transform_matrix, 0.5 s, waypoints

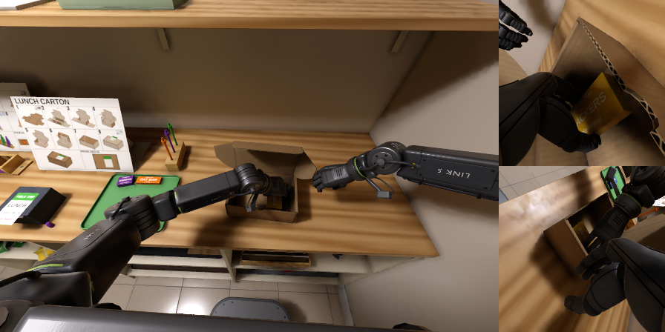R 468 -231 132, 27 -14 -95, -3 99 -15, 32, tips 12 17 104, 18 62 106, 4 62 106, -10 62 102, -23 64 92. L 491 -68 41, 34 3 -94, -9 100 0, 51, tips 12 -12 104, 17 -76 107, 4 -76 106, -11 -74 102, -23 -73 92. Base. Head 3 50. Camera 131 3 632, 64 3 -77, 5 -100 0
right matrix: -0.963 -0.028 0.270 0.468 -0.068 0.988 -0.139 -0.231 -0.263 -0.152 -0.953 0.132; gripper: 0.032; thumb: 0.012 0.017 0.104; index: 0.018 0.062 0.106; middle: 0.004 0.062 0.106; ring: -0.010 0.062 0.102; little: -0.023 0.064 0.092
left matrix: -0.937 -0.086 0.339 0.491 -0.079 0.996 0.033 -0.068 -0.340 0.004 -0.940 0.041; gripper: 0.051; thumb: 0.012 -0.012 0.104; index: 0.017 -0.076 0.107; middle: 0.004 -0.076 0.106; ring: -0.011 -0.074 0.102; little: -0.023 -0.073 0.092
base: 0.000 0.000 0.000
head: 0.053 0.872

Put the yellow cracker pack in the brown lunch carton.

right matrix: -0.963 -0.028 0.270 0.468 -0.067 0.988 -0.138 -0.231 -0.263 -0.151 -0.953 0.132; thumb: 0.013 0.017 0.105; little: -0.023 0.063 0.092
left matrix: -0.937 -0.076 0.341 0.492 -0.070 0.997 0.029 -0.068 -0.342 0.003 -0.940 0.018; gripper: 0.037; thumb: 0.011 -0.021 0.103; index: 0.017 -0.075 0.107; middle: 0.004 -0.067 0.105; little: -0.023 -0.074 0.092
